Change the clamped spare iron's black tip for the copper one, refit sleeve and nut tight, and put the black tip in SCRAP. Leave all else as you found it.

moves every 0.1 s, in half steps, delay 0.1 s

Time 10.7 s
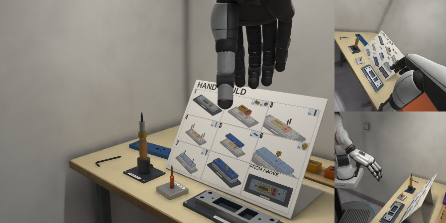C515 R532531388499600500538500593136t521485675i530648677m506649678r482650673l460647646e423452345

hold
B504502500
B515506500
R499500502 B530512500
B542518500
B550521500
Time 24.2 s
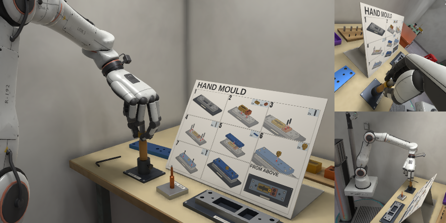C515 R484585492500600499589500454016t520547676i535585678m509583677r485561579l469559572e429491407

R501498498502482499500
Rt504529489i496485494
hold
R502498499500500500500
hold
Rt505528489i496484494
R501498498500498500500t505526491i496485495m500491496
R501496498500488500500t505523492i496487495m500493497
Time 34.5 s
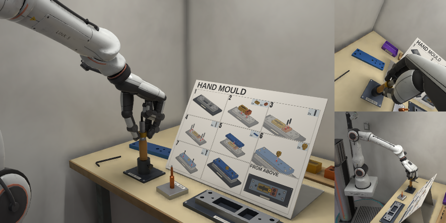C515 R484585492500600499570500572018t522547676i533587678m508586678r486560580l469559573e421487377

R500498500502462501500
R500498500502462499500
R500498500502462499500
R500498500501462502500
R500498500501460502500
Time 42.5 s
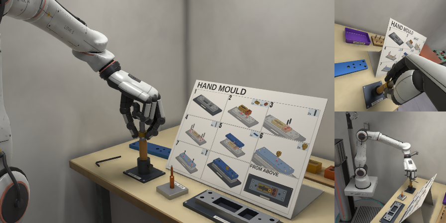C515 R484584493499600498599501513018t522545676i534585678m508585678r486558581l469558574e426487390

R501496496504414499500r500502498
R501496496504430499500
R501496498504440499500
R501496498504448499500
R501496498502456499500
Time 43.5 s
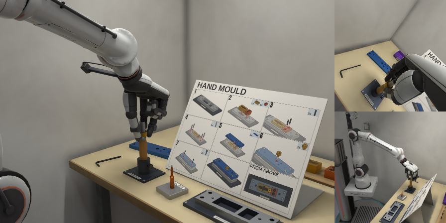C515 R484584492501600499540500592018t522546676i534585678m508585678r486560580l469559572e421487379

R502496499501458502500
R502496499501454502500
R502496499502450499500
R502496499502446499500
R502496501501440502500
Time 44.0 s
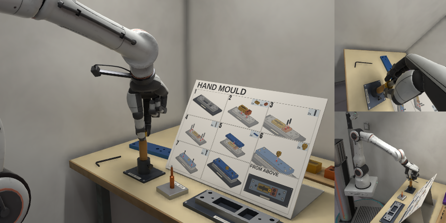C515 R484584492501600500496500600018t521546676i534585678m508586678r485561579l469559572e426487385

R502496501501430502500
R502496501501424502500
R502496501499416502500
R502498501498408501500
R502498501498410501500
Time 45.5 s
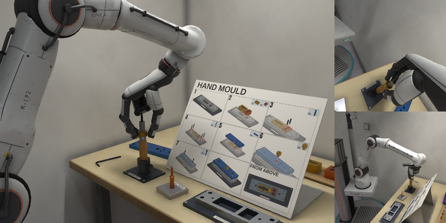C515 R484584493500600500403500526028t521541676i534590678m508591678r486560580l469559573e451497414

R499498498500528500500r500498509l501498507
R499496498500546500500i500501500r500499506l501499504
R499496498502564499500r500500504l501500503
R499496498502580499500r500500503l501500502
R499496496502592499500l501500502
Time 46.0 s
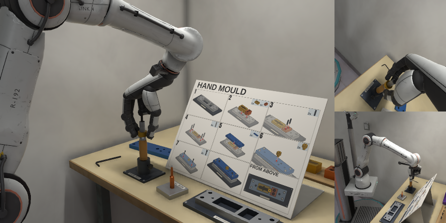C515 R485584493500600499428501569030t521541676i534592678m508592678r486557589l469556580e443492403

R497496497504590499500r500500503l500500502
R498496499504584499500r500500503l500500502
R499496498503576497500t501500500r500500503l500500503
R499496498503566497500
R498496499503560497500l501500502
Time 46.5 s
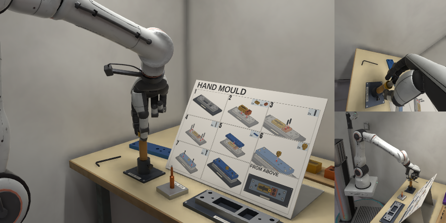C515 R485584493499600499496501600030t521541676i534592678m508592678r486557593l469556584e427487387

R498498499501554498500
R499498498501548498500
R499498498501544498500
R500498500501540498500
R498498501499538498500
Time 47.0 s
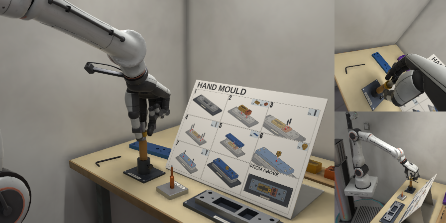C515 R485584493499600500540500592030t521541676i534592678m508592678r486557594l470556584e421487379

R498498499499538498500
R500498500499538498500
R500498500499540498500
R500498500499540498500
R499498498499546498500
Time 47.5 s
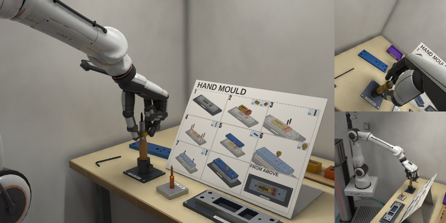C515 R484584493500600500571500571030t521541676i534592678m508592678r486557594l470556584e421487377

R500500500498550501500
R500500500498558501500
R500500500498572499500
R500498500499582498500
R500500500498590499500
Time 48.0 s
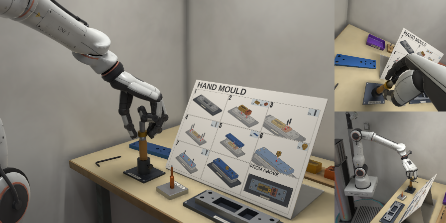C515 R484584493500600501599500517030t521541676i534592678m508592678r486557594l470556584e425487387

R500500500496596501500
R501502502497600503500
R500502500499604502500
R499502498496602501500
R498502499497602503500t500502500i500498500m501497500
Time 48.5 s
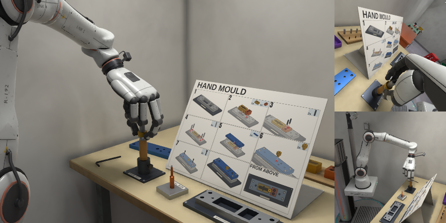C515 R485583493501600501571500429030t521541676i534592678m508592678r486557594l470556584e432493414

R498504501497590503500t500504500i500495500m501495500
R500502500499576502500m500495500
R499502498499558504500t500504500i500495500m500495500
R499500496499538504500t500504500i500495500m500499500
R499500498501522502500t500499500i500495500
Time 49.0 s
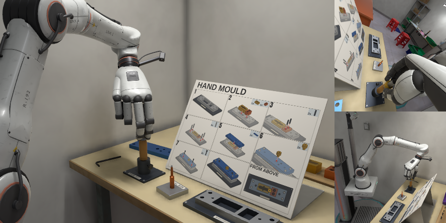C515 R484584493501600500515500401021t521544677i534586678m509587679r486557594l470556584e440501429

Rt501505498i499498499m500497498r500500499l500500499
R499500498501490502500t502511497i498496498m499493497r500500496l500500496
R499500498500474500500t502517495i498494497m499491496l501500496
R499498498500452500500t502514496i499494498m499493497r500500496l501501496
R499498498500432500500t501515496r500500496l501501496
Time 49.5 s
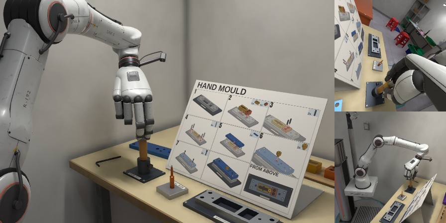C515 R484584493500600500530500405018t522546676i533585678m508585677r486557590l470556580e438499426

R499496498499414498500i499493498m500494498r500500496
R499496498499402498500r500501496l500501497
R501496498501396498500r500501496l500501497
R501496498501398498500
R501496498501398498500r500501496l500501497
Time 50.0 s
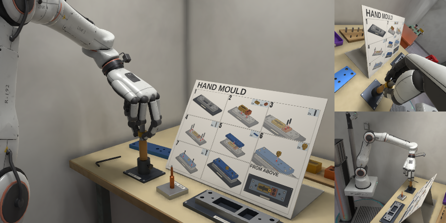C515 R484584493500600499594500466018t522546676i534585678m508585677r486558583l470558575e429490403

R501496498502402499500
R501496498504404499500
R501496498504406499500t500515496r499502498l500501499
R501496498504420499500
R501498498504436499500
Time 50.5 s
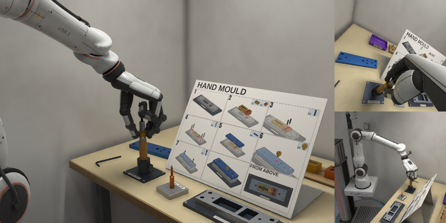C515 R484584493500600499587501550018t522546676i534585678m508585677r486560580l469559573e423487381

R501496498504446499500
R502496499502454499500
R502498499502458499500
R502498499502460501500
R502496499502462501500
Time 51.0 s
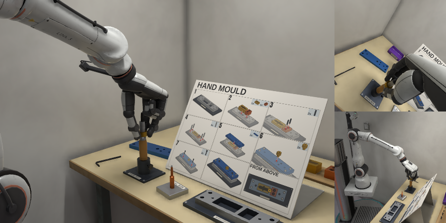C515 R484584492500600499556501583018t522546676i534585678m508585678r486560580l469560573e420487378

R502498499502462501500
R502498499502462501500
R502498499501460502500t499514496r500502499
R502498499500458500500
R502498499501454502500
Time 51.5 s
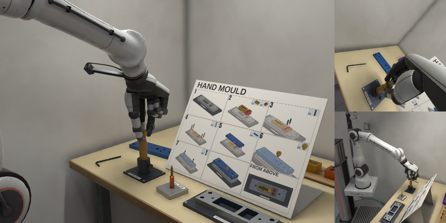C515 R484584492501600499521500598018t522546676i534585678m508585678r486561579l469560572e422487381

R502498499501448502500
R501496502501444502500
R501496502501438502500
R502498499501430502500
R502498499499420502500
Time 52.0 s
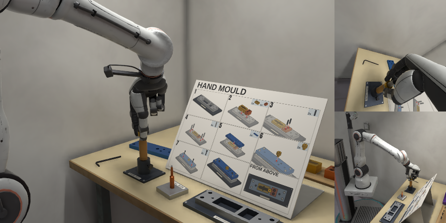C515 R484584492502600500464500593018t522546676i534585678m508585678r486561579l469560572e432488392

R501498502499412502500
R500498500499406502500
R500498500497416503500
R501498502497428503500t499511497i499495499m500496499
R500498500497450503500t499504499i500498499m500499499
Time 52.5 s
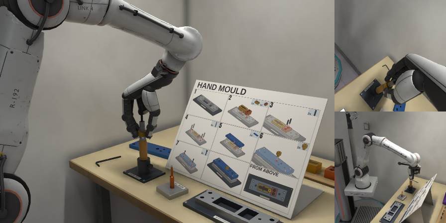C515 R484584493501600502408500540018t522546676i534585678m509585678r486561579l469560572e448495409

R500498500496468501500t500499500i500501500m500501500
R498498501496482501500t500498500
Rt500498500i500501500m500502500
R499498498t500498500i500502500m500503500
Rt500497500i500504500m500504500
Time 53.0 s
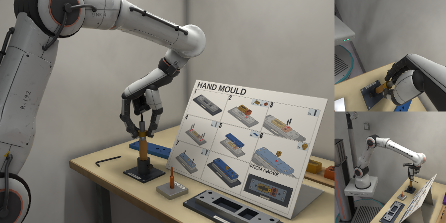C515 R484584493500600501403500525024t522543677i534588678m509588678r486561579l469560572e451497414

hold
Rt500499500m500503500r500498505l501497503
R499498498500508500500t499500500i500501500l500498504
R499498498500520500500r500497510l501497508
R499498496500538500500i500501500r500499506l500500505
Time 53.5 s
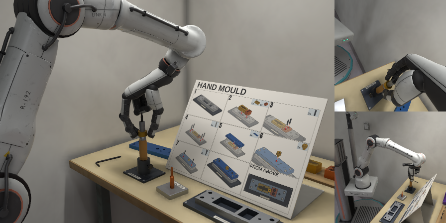C515 R484584493500600500405500532030t521540677i534591678m509592678r486559585l469557577e450496412

R499498496500556500500r500500505l501500503
R499496496502572499500r500500503l501500502
R499496498502588499500r500500503l501500502
R499496498502592499500l500500502
R499496496504586499500r500499502l500500502
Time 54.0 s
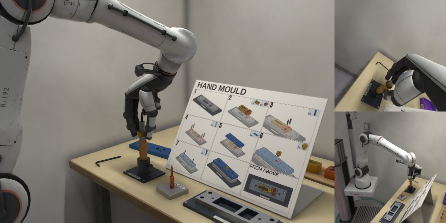C515 R485584493499600498448501586030t521540677i534592678m509592678r486558592l469557582e438489397

R499496496503580497500
R498496499503572497500r500499502
R498496499503564497500l501499501
R499498498501558498500
R499498498501550498500
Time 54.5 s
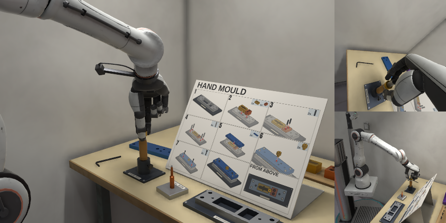C515 R485584492499600499512501599030t521540677i534592678m509592678r486557594l470556584e424487384

R498498501501546498500
R498496501501542498500
R498498499499540498500
R499498498499538498500
R500500500499538498500
